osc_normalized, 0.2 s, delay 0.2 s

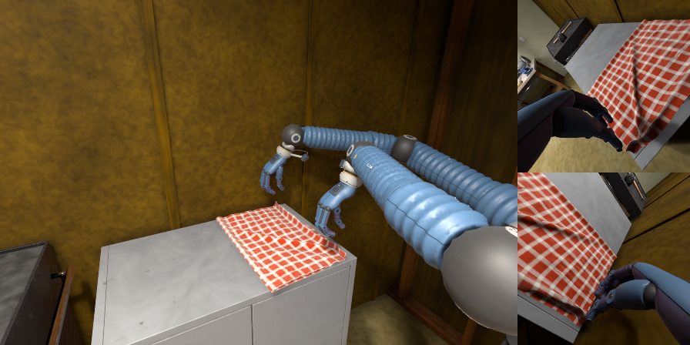R 698 -719 1009, -14 -21 -97, 93 30 -20, 28, tips 15 20 144, 23 63 142, 6 63 142, -11 64 138. L 548 -398 1014, -18 -7 -98, -94 -27 19, 32, tips 15 -18 145, 23 -64 142, 6 -65 142, -11 -65 138. Camera 796 334 1455, -2 -94 -33, -100 2 -1

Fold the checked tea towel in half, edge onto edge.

[-0.053, 0.066, 0.076, 0.000, 0.000, 0.000, 0.26, 0.000, -0.043, 0.000, 0.000, 0.041, 0.000, 0.000, 0.043, 0.000, 0.000, 0.043, 0.000, 0.005, 0.065, 0.071, 0.000, 0.000, 0.000, 0.19, 0.000, 0.046, -0.003, 0.000, -0.044, 0.000, 0.000, -0.044, 0.000, 0.000, -0.044, 0.000]
